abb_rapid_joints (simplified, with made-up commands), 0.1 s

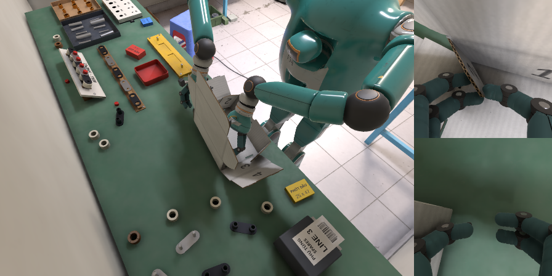R joints 87 59 -88 105 -115 51 -20, 544 -141 33, 42 20 -88, 13 -98 -16, 25, tips 0 -20 129, 12 22 131, -12 23 131. L joints 94 39 -93 101 -129 79 10, 546 86 40, 56 17 -81, 16 -98 -10, 4, tips 0 8 130, 12 -20 137, -12 -6 132. Torso joints 477. Base. Camera 842 424 751, -32 -48 -82, -83 56 -1
T_ROB_R: MoveAbsJ [87.4,59.3,-88.4,104.7,-115.3,50.7,-19.8], v10, fine, tool0;
T_ROB_R: g_MoveTo 25.3;
T_ROB_R: Set_thumb [0.0,-20.1,129.3];
T_ROB_R: Set_index [11.5,21.7,130.7];
T_ROB_R: Set_middle [-11.5,22.8,130.7];
T_ROB_L: MoveAbsJ [94.4,38.9,-92.8,101.0,-129.4,78.7,9.7], v10, fine, tool0;
T_ROB_L: g_MoveTo 3.8;
T_ROB_L: Set_thumb [0.0,7.6,130.2];
T_ROB_L: Set_index [11.5,-20.4,137.0];
T_ROB_L: Set_middle [-11.5,-6.0,131.7];
Set_torso [476.7];
Set_base [0.0,0.0,0.0];

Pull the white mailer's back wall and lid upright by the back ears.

T_ROB_R: MoveAbsJ [90.8,50.5,-91.1,99.3,-115.2,62.4,-15.3], v400, fine, tool0;
T_ROB_R: g_MoveTo 20.4;
T_ROB_R: Set_thumb [0.0,-19.2,129.2];
T_ROB_R: Set_index [11.5,16.7,130.7];
T_ROB_R: Set_middle [-11.5,17.8,130.7];
T_ROB_L: MoveAbsJ [94.5,38.1,-92.7,101.6,-129.3,77.6,8.8], v150, fine, tool0;
T_ROB_L: g_MoveTo 0.0;
T_ROB_L: Set_thumb [0.0,-7.5,116.3];
T_ROB_L: Set_index [11.5,10.5,119.6];
T_ROB_L: Set_middle [-11.5,9.6,120.7];
Set_torso [475.8];
Set_base [0.0,-0.1,0.0];
